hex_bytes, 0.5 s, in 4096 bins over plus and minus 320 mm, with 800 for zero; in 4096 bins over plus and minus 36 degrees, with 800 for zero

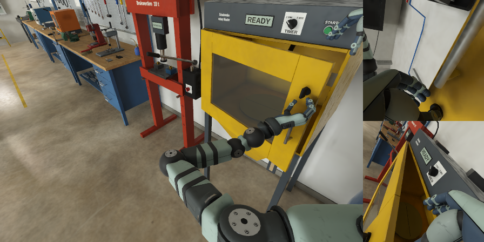R 449 183 561, -19 97 15, -6 -16 98, 81, tips 13 -10 103, 18 89 104, 3 90 105, -11 90 102. L 387 371 541, 52 -42 74, -75 18 64, 26, tips 12 -19 104, 17 -56 105, 4 -57 105, -11 -57 102. Camera 1648, -4 61 79, 100 7 0

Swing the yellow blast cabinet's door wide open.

8038018018008008000008008008008008008008008008008008008009B67F164F4807369793067FE85B80380378780280078D8037FF781803
